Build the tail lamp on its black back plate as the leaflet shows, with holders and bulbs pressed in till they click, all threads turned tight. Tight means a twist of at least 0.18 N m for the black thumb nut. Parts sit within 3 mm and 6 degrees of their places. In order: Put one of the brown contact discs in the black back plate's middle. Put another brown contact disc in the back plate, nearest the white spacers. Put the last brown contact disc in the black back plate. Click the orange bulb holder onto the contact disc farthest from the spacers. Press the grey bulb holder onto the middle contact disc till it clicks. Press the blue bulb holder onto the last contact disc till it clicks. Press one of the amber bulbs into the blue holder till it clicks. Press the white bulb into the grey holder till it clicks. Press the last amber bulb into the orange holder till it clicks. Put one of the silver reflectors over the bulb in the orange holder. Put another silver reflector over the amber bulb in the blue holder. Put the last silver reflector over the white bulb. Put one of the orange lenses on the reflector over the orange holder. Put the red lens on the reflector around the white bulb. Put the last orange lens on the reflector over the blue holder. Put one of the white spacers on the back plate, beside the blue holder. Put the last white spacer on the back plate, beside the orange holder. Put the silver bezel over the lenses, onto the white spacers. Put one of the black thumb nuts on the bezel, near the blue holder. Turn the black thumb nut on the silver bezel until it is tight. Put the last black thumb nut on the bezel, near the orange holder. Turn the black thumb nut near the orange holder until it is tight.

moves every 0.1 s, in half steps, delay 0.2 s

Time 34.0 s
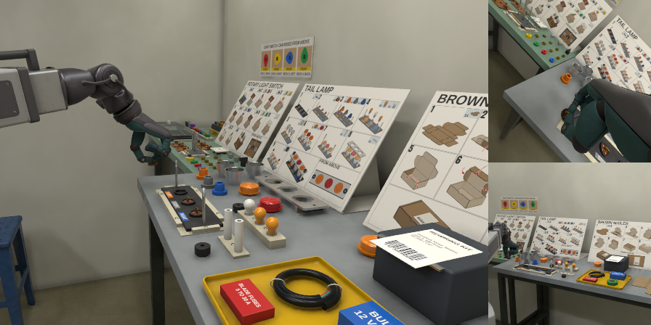C513 R449554467500600501587500549000t518539603i520552602m507532571r492529565l483531557e411507430

R576532455498534501500
R569552472499526498500
R547554486499514498500
R520542494
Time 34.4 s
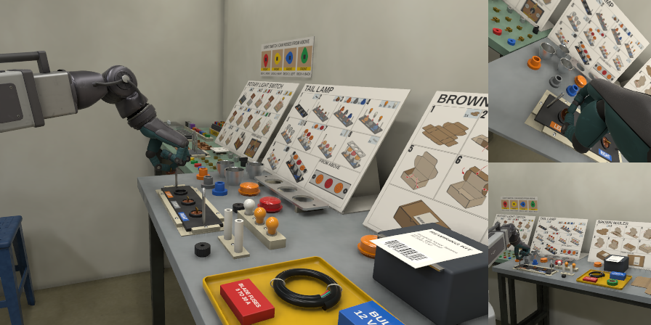C513 R464560457499600501596500527000t518539603i520552602m507532571r492529565l483531557e421512427

R505524497500502500500
hold
hold
hold
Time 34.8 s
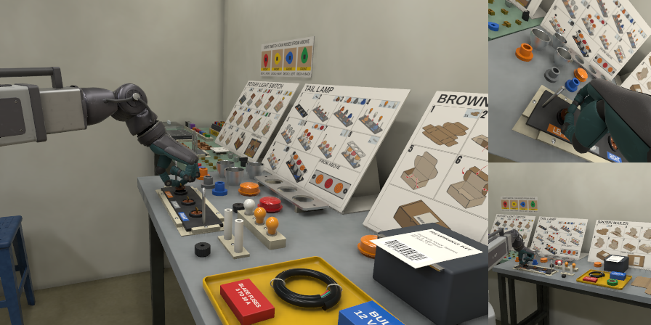C513 R466566456499600501597500524000t518539603i520552602m507532571r492529565l483531557e423517428

R503504496
R504508495
R503508496
R501508497
R502506499
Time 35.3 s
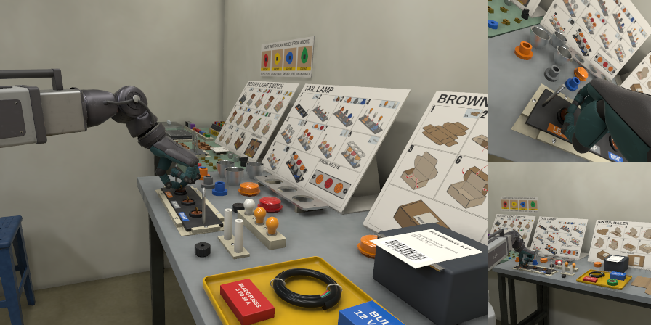C513 R467567456499600501597500525000t518539603i520552602m507532571r492529565l483531557e423518427

R502504499
hold
hold
hold
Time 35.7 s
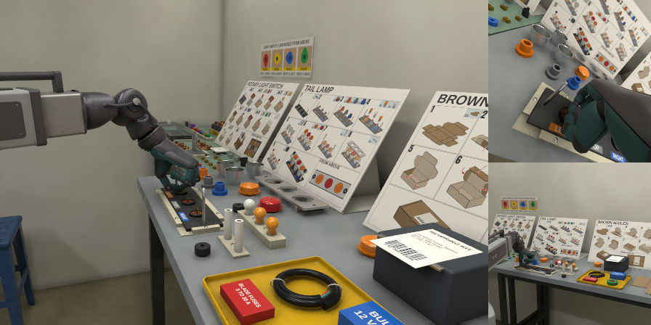C513 R466569456500600501597500524000t518539603i520552602m507532571r492529565l483531557e423519427

R502502499t500502499i500498499
Rt500499500i500499500r500499500
Ri500501500r500500499
R501498497t500499500r500500499
R501496497t500499500i500501500r500501500
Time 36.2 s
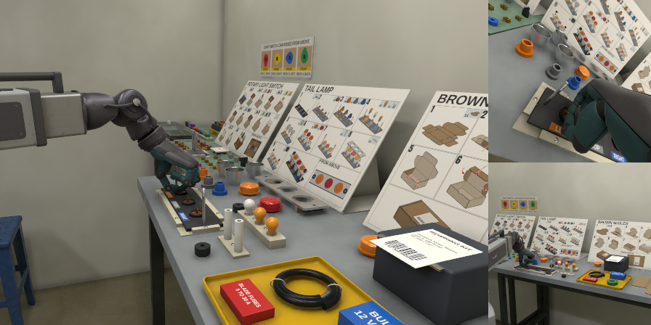C513 R467569456499600501597500524000t518538604i520552603m507532571r492529566l483531557e423519428

R502494499t500498500i500501500
R502486499t500495500i499505501m500500501l500500501
R500474496t500492501i498511502m500501507r499500503l500499504
R491460487t500493500m500501506r499502505l499501508
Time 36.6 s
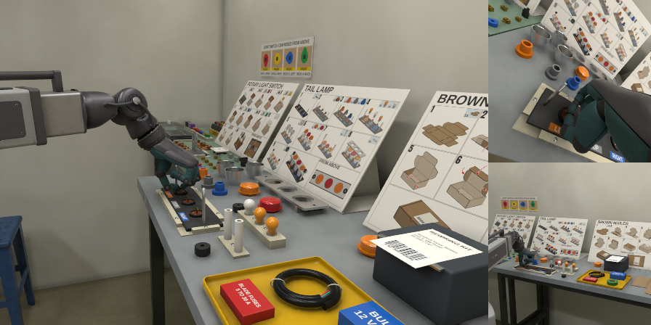C513 R466567456500600501597500525000t518536604i520555603m507532572r493530566l483531558e423517428

R482450478t500497500m500500507r499501509l500501506
R480458479m500503508l500501504
R486476482t500502500r500500505l500500505
R493490490m499503505r500501503l500501506
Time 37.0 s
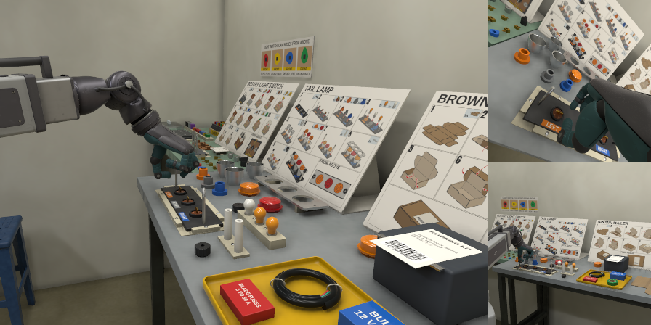C513 R463558453500600501597500524004t518530604i518564605m507533581r492531575l482531565e419510424

Rt500501500m499501503
Rm500501502
hold
R504500498
Rt500497504i499505506m499502504
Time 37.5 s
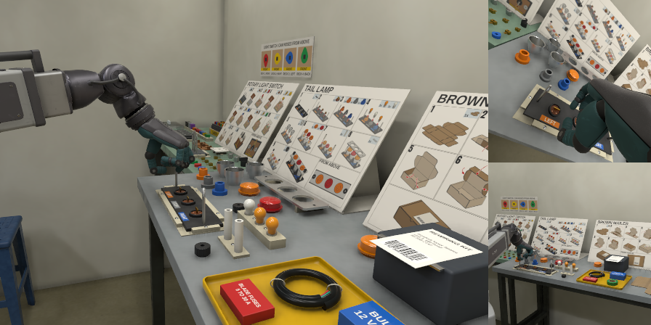C513 R462556452500600501597500525004t518531604i518565605m507536586r492532578l482532570e418509423

Rt501488511i500517514m498510519
Rt500474517i502529514m498535533
Rt499467514i505530508m497556531
Rt499474507i505521501m499552517
Rt499484501i504510499m503535503
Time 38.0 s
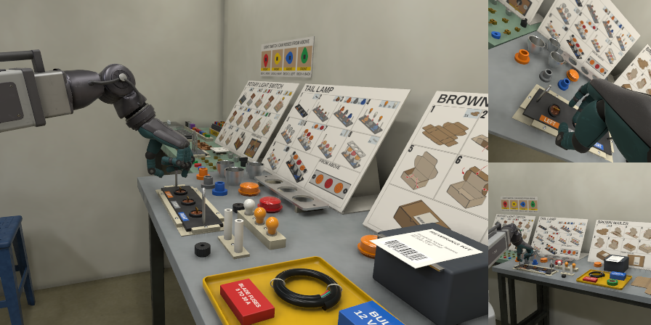C513 R462556452499600501597500525045t518512619i518588620m503558614r492532578l482532570e419509423

Rt499493499i502504499m503516499
Rt498497499
R503500501t498500500i501499501m501499500
R506496511500506500500t499504500i500495502m500494500
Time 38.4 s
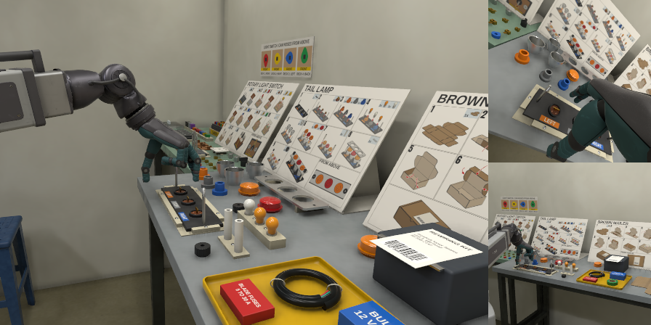C513 R462556452499600501597500525093t516491622i523603619m506604623r492532578l482532570e419509423

R509490525500512500500t500508500i500492502m500491500
R515482549500522500500t500510500i500491503m500489500
R520478568500530500500t500511500i500491502m500489500
R523478578500534500500t500511500i500493502m500489500
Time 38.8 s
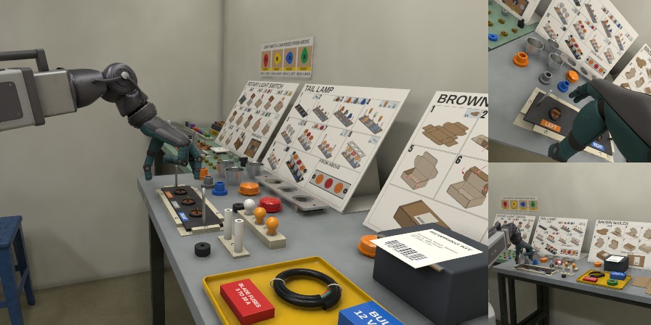C513 R463555456500600500598500518085t515497622i524597621m506597623r492532578l482532570e420507431

R524480580500536500500t500511500i500492501m500489500
R524484580500536500500t500509500i500491501m500489500
R524488580500536500500t500507500i500489500
R525494582500536500500t500505500i500491500m500495500
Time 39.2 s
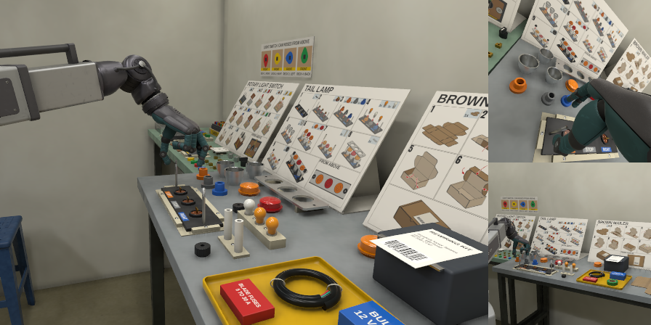C513 R468550473500600500600500491059t515510622i524586623m506582623r492532578l482532570e425503455

R524502580500536500500t500506500i500493500m500496500
R521520575500534500500t500506500i500499500
R520534564500528500500t499500500i500498500
R514538540500518500500t499500500
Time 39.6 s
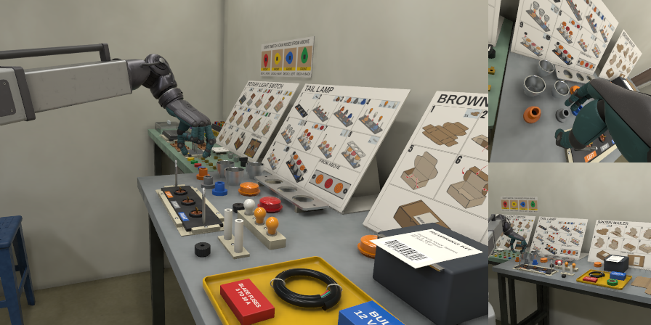C513 R473550491500600500593500464042t515518622i524576623m506575623r492532578l482532570e432503480

R508534516t500502500
R504520503
R502506499503500501500
hold
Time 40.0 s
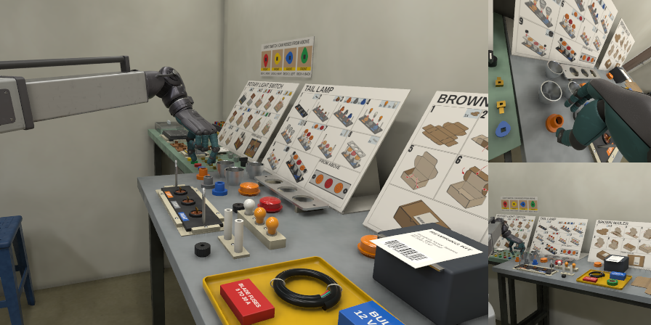C513 R475558499500600499588499453039t515520622i524574623m506574623r492532578l482532570e435509488

R501498497500500500500
R501500497t500502500i500495500m500497500
R502510499t500505500i500491500m500494500
R502518499t500505500i500492500m500494500
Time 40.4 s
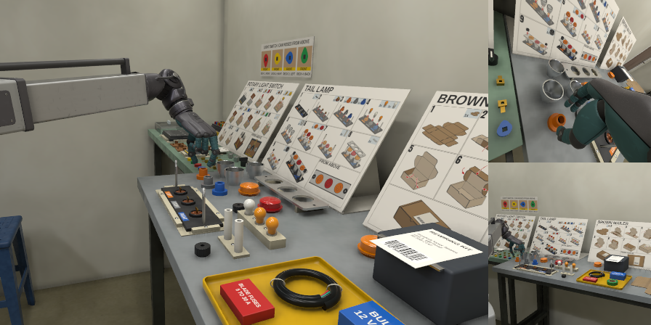C513 R475558499500600500588500453037t515521622i524573623m506573623r492532578l482532570e435509487

R502524499t500505499i500492499m500494499
R502526499t500505500i500492499m500494500
R501522497t500505500m500494500
R501512497t500504500m500495500
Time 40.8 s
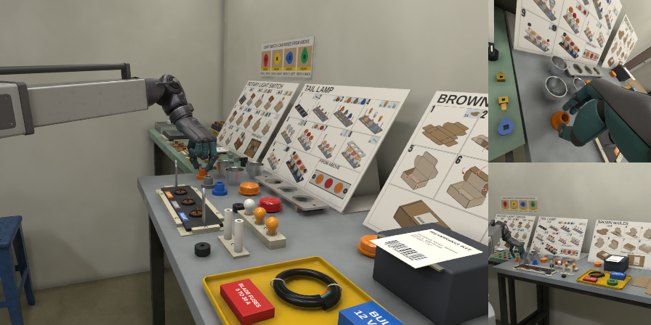C513 R475563499500600500588500453021t515527622i524562623m506565623r492532578l482532570e435514488

Rt500499500i500502501m500494500
R502502499t500504499i500498500m500498499
Rt501510497i499495499m500497498r500499497l500500499
Rt501516495i499493498m500495497r500499496l501499496
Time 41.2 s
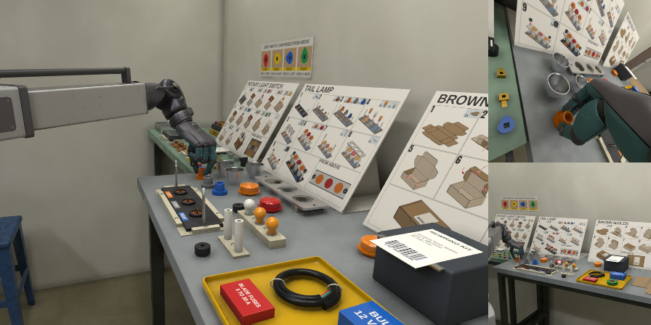C513 R475565499500600500588500453018t515528622i524561623m506561623r492532578l482532570e435515487

Rt501514496i499495499r500499496l502499496
Rt501511497m500496498r500499496l502500496
Rt501510497r500499496l501500496
Rr500499496l501499496
Rr500499496l501499496
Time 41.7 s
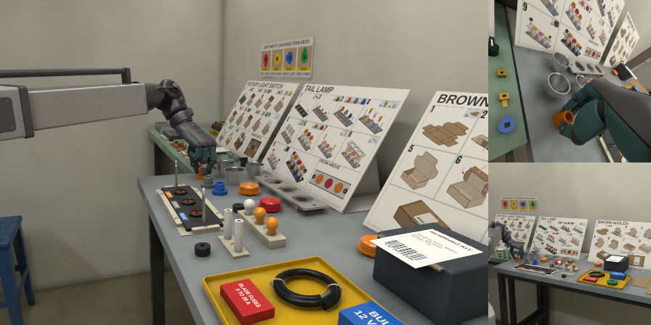C513 R475565499500600500588500453016t515530622i524560622m506562623r492530574l483531565e435515488

Rr500499496l501500496
R503498496r500499496
R503484496m500496499r500499496l500500498
R502470490500496500500r500500496l500500498
